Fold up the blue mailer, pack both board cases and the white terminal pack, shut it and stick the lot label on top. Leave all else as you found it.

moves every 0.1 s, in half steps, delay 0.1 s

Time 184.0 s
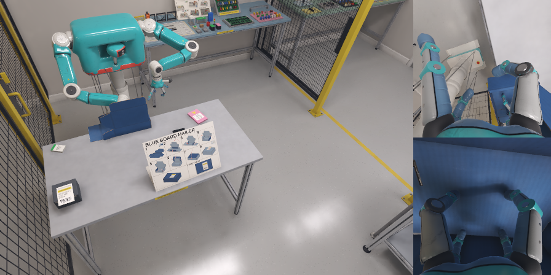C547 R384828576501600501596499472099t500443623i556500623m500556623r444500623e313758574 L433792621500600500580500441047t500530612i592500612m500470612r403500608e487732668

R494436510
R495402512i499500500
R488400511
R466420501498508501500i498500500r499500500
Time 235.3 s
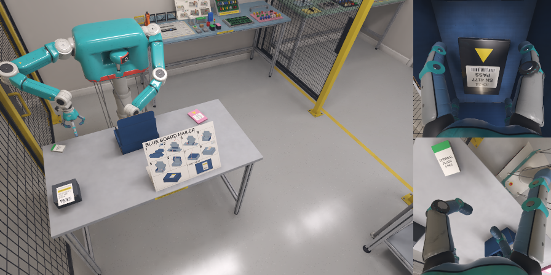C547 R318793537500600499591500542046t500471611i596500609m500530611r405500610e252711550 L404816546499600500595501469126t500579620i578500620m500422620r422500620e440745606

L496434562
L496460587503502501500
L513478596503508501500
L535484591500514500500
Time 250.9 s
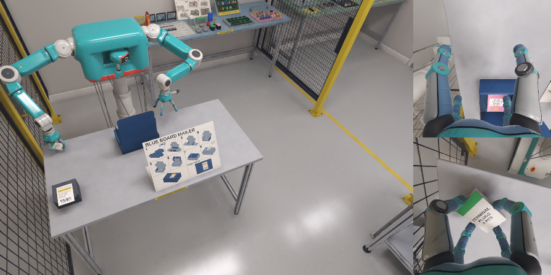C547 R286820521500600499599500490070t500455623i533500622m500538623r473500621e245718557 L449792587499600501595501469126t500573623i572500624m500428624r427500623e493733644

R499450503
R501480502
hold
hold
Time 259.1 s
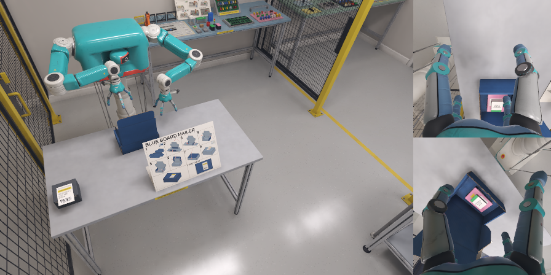C547 R385763563506599487589500546116t500435624i592500612m500565624r403500608e318714535 L449792587499600501595501469126t500573623i572500624m500428624r427500623e494733644

R552460438486498492500t500507500m500489500
R549476436487498493500t500505500m500489500
R547494432490500494500t500505500m500489500
R540518436t500505500m500489500
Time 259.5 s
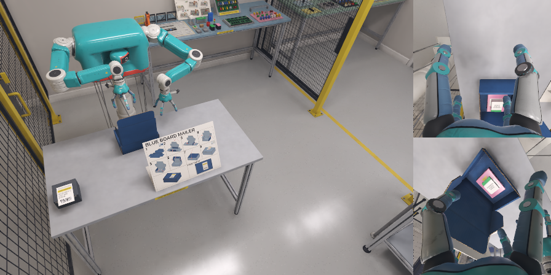C547 R397757549511597478589500546094t500444624i592500612m500552623r404500609e322709536 L449792587499600501595501469126t500573623i572500624m500428624r427500623e494733644

R532536443t500507499m500489496
R524542452500500500500t500508499m500488493
R519540460t500508500m500488490
R519540464500500500500t500508498m500490490
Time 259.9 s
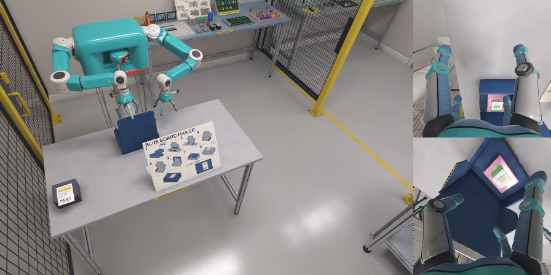C547 R403765537512597477589500546072t500452623i592500612m500538619r404500609e325712537 L449792587499600501595501469126t500573623i572500624m500428624r427500623e494733644

R517538470501500502500t500508496m500496495
R510522481t500510493m500497497
Rt500511490
Rt500513494i503500497m500491496r501500501
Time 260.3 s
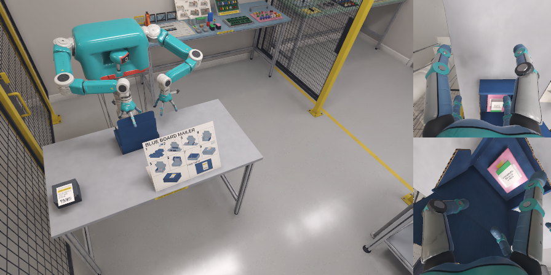C547 R406772531511597478589501546054t500463618i592500612m500531612r404500609e328716539 L449792587499600501595501469126t500573623i572500624m500428624r427500623e494733644

Rt500499500i504500496m500499500r500500499
Rt500499499
Rt500499497
R503502496t500505497i503500497m500495498r499500499
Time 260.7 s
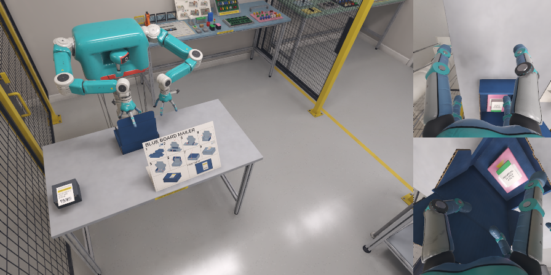C547 R406772531511597478589501546047t500468614i592500612m500528611r406500610e328716539 L449792587499600501595501469126t500573623i572500624m500428624r427500623e494733644

R506512490t500511496i501500499m500484491r501500500
R508518489496500497500t500500499i503500497m500501500r497500497
R507518492489500492500r497500497
R502514495480500488500t500495501i504500497r495500496
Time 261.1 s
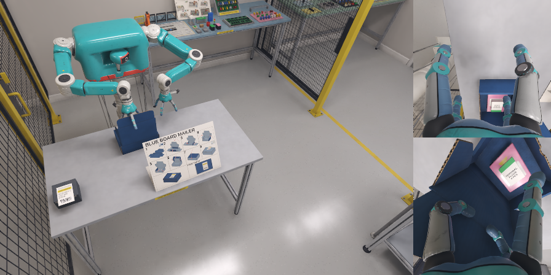C547 R408774529512596476589500546034t500474610i591500613m500522608r408500613e329717539 L449792587499600501595501469126t500573623i572500624m500428624r427500623e494733644

R499508498472500486500r495500495
R496506505468500484500r495500495
R494508510468500484500i503500497r496500496
R489516518468500484500i503500497m500502501r496500496e487512498
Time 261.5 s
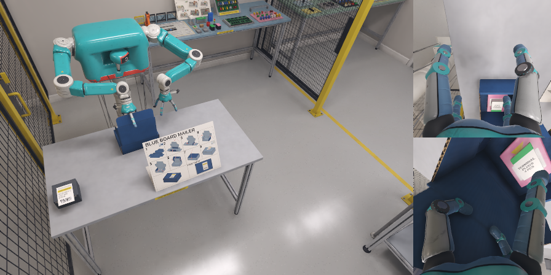C547 R408776529522587457589500546045t500470611i594500611m500528611r406500610e326719538 L449792587499600500595501469126t500573623i572500624m500428624r427500623e494733644

R486526524469500485500r495500495
R484536525473500488500i502500498m500503501
R485550522477500488500r495500495
R489558513477500488500m500501500r496500495
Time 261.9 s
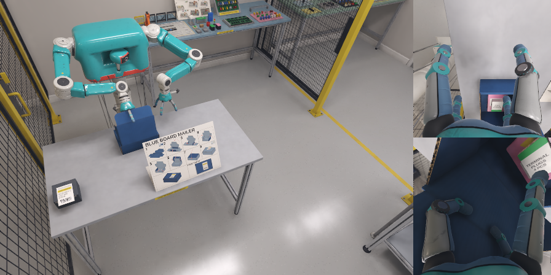C547 R406779533532573440588500547046t500470611i593500611m500530611r405500609e324722538 L449792588499600500595501469126t500573623i572500624m500428624r427500623e493733644

R497560502473502488500i502500498r496500495
R503548489469502485500m500499500r496500495
R509536479468500484500r496500495
R515524469468500484500i502500498r496500495
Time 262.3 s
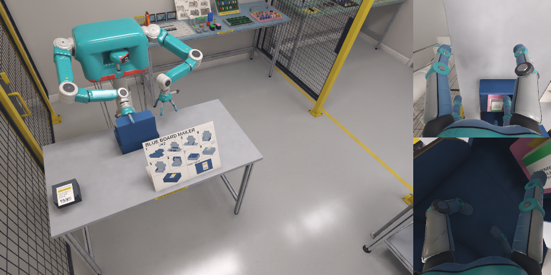C547 R406790533538557427589500546047t500470611i592500612m500530611r404500609e325732541 L449792587499600501595501469126t500573623i572500624m500428624r427500623e494733644

R520518461468500484500r498500496
R515512466474500487500i502500498r497500495
Ri502500498r498500496
Rr498500496
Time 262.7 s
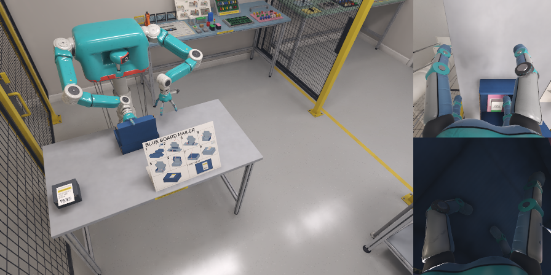C547 R409793526543537418589500546046t500470611i591500613m500530611r403500608e327739545 L449792587499600501595501469126t500573623i572500624m500428624r427500623e494733644

Rr498500495
Ri504500497r497500495
R495494507506500503500r497500494
R487484521519500510500r496500494e492474486
R480474534529500516500i503500497r496500494
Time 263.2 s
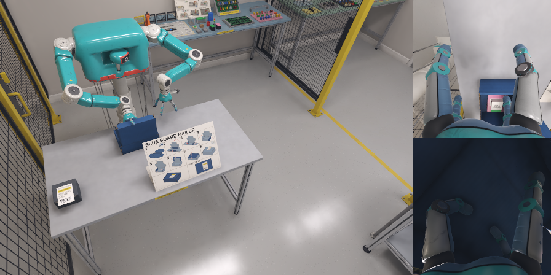C547 R409792527543539418589500546046t500470611i592500613m500530611r403500608e327739544 L449792587499600501595501469126t500573623i572500624m500428624r427500623e494733644

R476470543533500518500i503500497r496500493
R474472551533500518500i503500497r495500493
R471470558533500518500i502500498r495500492
R466472563533500518500r495500492
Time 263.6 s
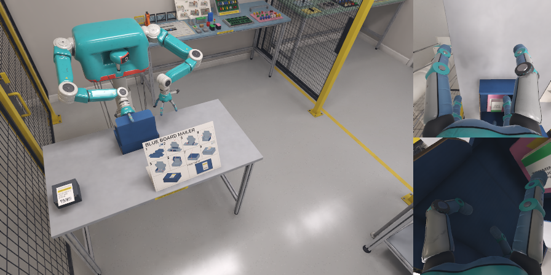C547 R404788536537561430588500547046t500470611i593500612m500530611r401500606e324731541 L449792587499600501595501469126t500573623i572500624m500428624r427500623e493733644

R465472568533500518500r495500492
R462472572533502518500i502500498r501500500e496482493
R461474577532502516500i502500498r504500504e500486496
R457478570532502516500i502500498r505500505 L500480491
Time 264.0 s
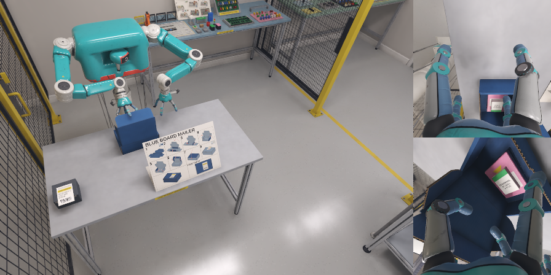C547 R396782550527581448588501547046t500470611i592500613m500530611r399500603e322728539 L449792587499600501595501469126t500573623i572500624m500428624r427500623e493733644

R452484557531506515500 L498446471496498497500
R449490536525514509500r503500502 L497420454494498497500
R450498512520526503500r502500502 L495412450493500495500
R450502496515534498500i504500497r502500502 L493414451493500495500
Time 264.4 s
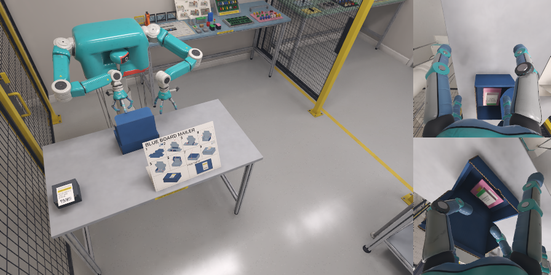C547 R388779562518592465590500544046t500470611i590500614m500530611r404500609e319728538 L449785583500600499595499470126t500573623i573500624m500428624r427500623e493729640

R449506487514536497500r502500501 L489418449494498497500
R448506481514534497500r497500497 L478428441495498498500
R446506478515534498500i503500497 L464442433497500499500
R449504478515534498500i503500497 L453456428
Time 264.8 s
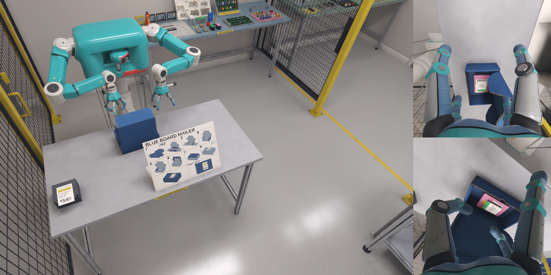C547 R375781561511596473598494518046t500470611i593500611m500530611r408500612e308731537 L446766570503600494596495471126t500573623i573500624m500428624r427500623e489721630

R450504480514536497500i503500497 L447464426
R450506480512536498500i502500498 L441470428500500500500
R449506478512534498500 L437474430
R454506480514534497500 L431480435501500502500
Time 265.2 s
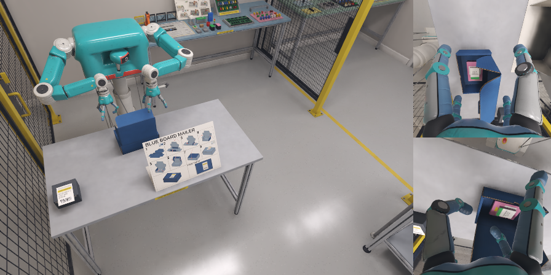C547 R364782556506598481599492491046t500470611i593500612m500530611r404500609e295733538 L435758554503600494595496470126t500573623i573500624m500428624r427500623e477716615

R461510480514534497500i502500498 L424486442503500501500
R469512478514534497500i504500496 L417492450
R475510468513534495500 L414496454501500502500
R483510461513534495500 L419504458501500502500
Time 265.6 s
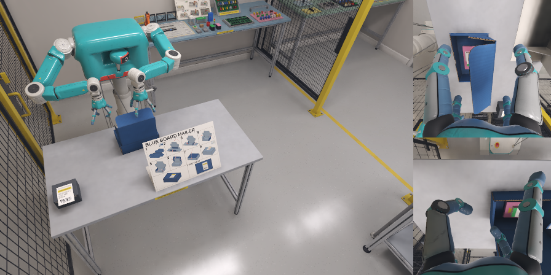C547 R356785551505599491594492465046t500470611i591500613m500530611r404500609e283734540 L419756541502600496595497470126t500573623i573500624m500428624r427500623e459712602

R488514458513534495500 L426516462501500502500
R491520459512534493500 L448532472501500502500
R488524463511534491500 L475548484504500503500
R487528468511534491500 L496558493
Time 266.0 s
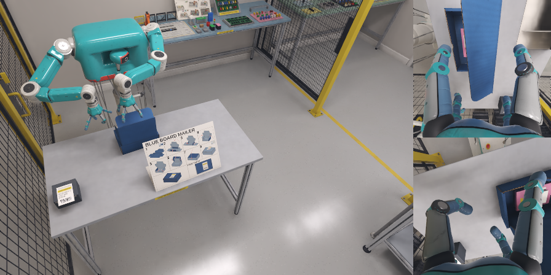C547 R353789543507600499581493442046t500470611i592500612m500530611r404500608e277735542 L404760533501600498595499470126t500573623i573500624m500428624r427500623e440712596

R482532471512536493500 L503560496501500502500
R475534475510536494500 L502546499501500502500
R471536482510534494500 L501520502
R476542490511530491500
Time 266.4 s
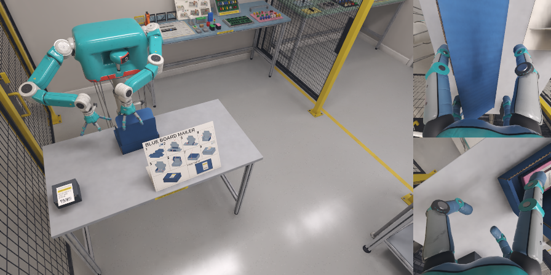C547 R350796536513599505563496422046t500470611i592500612m500530611r404500608e271738545 L404772531499600500596501470126t500573623i573500624m500428624r427500623e436717596

R489550497512526489500
R508562502512518484500
R534576508512506480500
R540574510509500483500
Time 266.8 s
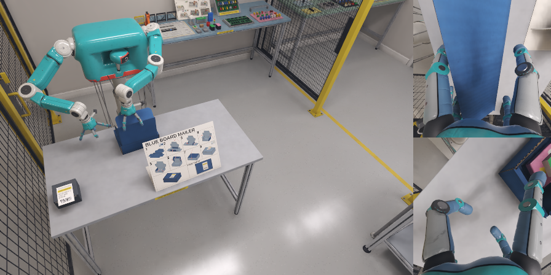C547 R348807535522597511547499412046t500470611i592500612m500530611r404500608e267744550 L404773531499600500596501470126t500573623i573500624m500428624r427500623e436718596

R527556508504500491500
R512536505e512516505
R502522503
R498512501500500500500i503500497
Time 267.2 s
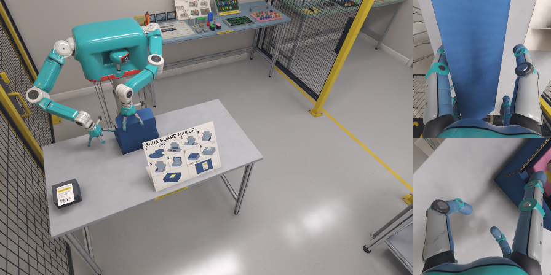C547 R354820536530594515546499411046t500470611i593500611m500530611r404500608e272752553 L404773531499600500596501470126t500573623i573500624m500428624r427500623e437718596

Ri502500498
Ri498500502
Ri498500502
Ri498500501 L498498501
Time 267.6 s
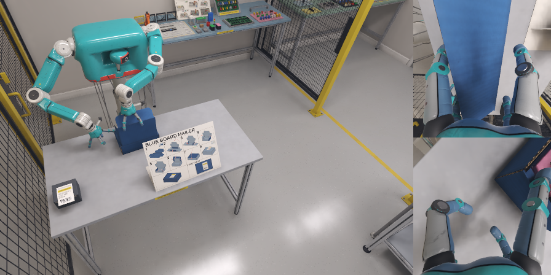C547 R354821536531594516546499411046t500470611i597500608m500530611r404500608e272752553 L404772531499600500596501470126t500573623i573500624m500428624r427500623e437718596

Ri499500500
hold
R499502503i498500501
R499504503i498500501
R497506502i497500501 L492498514
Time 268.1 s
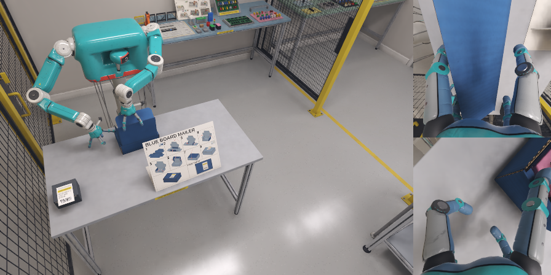C547 R354822536532594515546499411046t500470611i597500608m500530611r404500608e272753553 L404773531499600500596501470126t500573623i573500624m500428624r427500623e436718596

Ri497500501 L479498537
Ri497500501 L474502551
Ri497500501 L475506549
Ri497500501 L476510543503500501500
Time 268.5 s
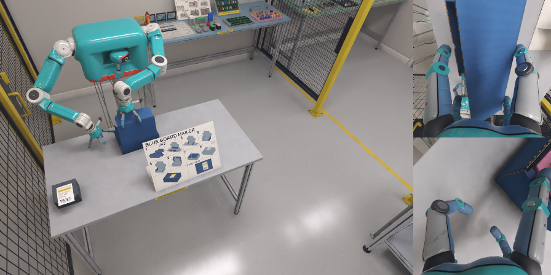C547 R354822536532593516546499411046t500470611i597500607m500530611r404500608e272753553 L400773539499600500596501470126t500573623i573500624m500428624r427500623e442720598

Ri496500502 L476514543t500499500
Ri496500502 L476518543506500503500r501500500
Ri496500501 L478520542507500505500
Ri497500501 L479520540510500506500r502500501
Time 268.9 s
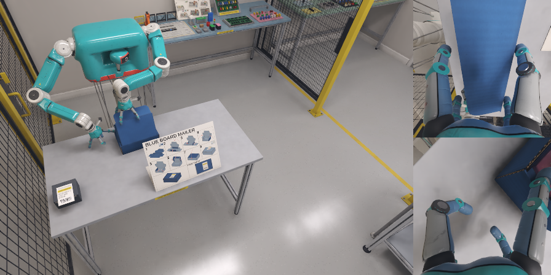C547 R354822536532593516546499411046t500470611i598500607m500530611r404500608e272753553 L395777548498600503596503471126t500574623i573500624m500428624r426500623e445723599

Ri497500500 L482520533513500507500t500498501
Ri498500500 L484524529513500507500t500497501r502500501
Ri498500500 L488524523513500507500
Ri498500499 L492520514510500506500r503500501
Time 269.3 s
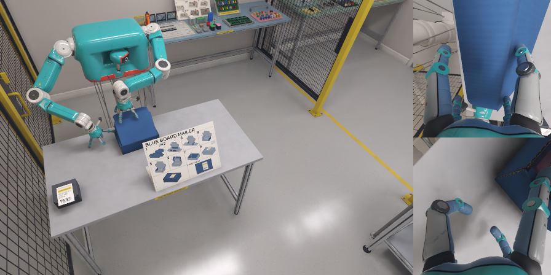C547 R354822536532593516546499411046t500470611i598500607m500530611r404500608e272753553 L392781555494599511595509471126t500573623i573500624m500428624r426500623e446728601

R499502503i499500499 L497510506
Ri499500498
Ri500500498
Ri500500497
Ri501500497 L504502491506500503500
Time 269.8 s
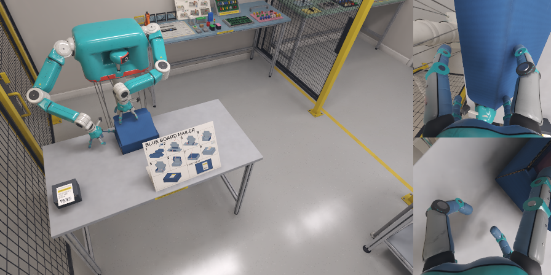C547 R354822536532594516546499411046t500470611i599500606m500530611r404500608e272753553 L391784556492599514595511471126t500572623i573500624m500428624r428500623e445730601

Ri501500497 L513510474519500510500r501500501
Ri501500496 L517518470
R498500501i501500496 L512524480497500499500t500500501
Ri501500496 L506526490484500493500
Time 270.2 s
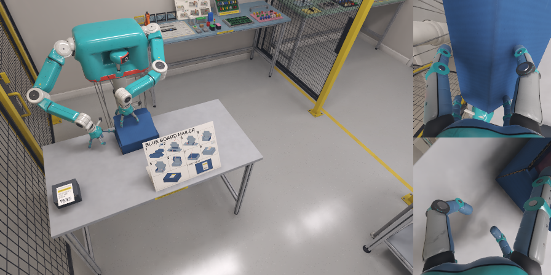C547 R354822536531594515546499411046t500470611i600500605m500530611r404500608e272753553 L393786552488597522594518473126t500572623i573500624m500428624r428500623e440729600

Ri501500497 L504526495481500490500r501500500
Ri501500496 L503524494483500491500
Ri501500496 L506524490486500492500t500499500
Ri501500496 L508522486490500494500i499500500
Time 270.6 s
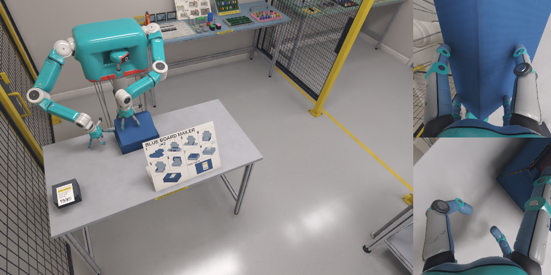C547 R354823536531594515546499411046t500470611i601500604m500530611r404500608e272753553 L394791549494599511595509471126t500573624i573500623m500427623r428500623e442731601

Ri501500497 L510522485m500501500
Ri501500497 L509520483t500500499
Ri501500497 L509516483501500502500i498500500
Ri501500497 L509512483503500501500r500500499
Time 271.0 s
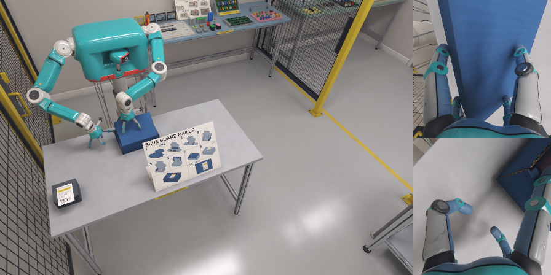C547 R354823536531594515546499411046t500470611i601500604m500530611r404500608e272753553 L396796546496600507595506470126t500572623i574500623m500426623r428500623e440732601

Ri501500496 L508510486504500503500m500502501r500500499
Ri501500496 L507506492i497500501m500503501r499500500
Ri501500496 Lt500500501r500500501
Ri501500496 L503502498i497500502
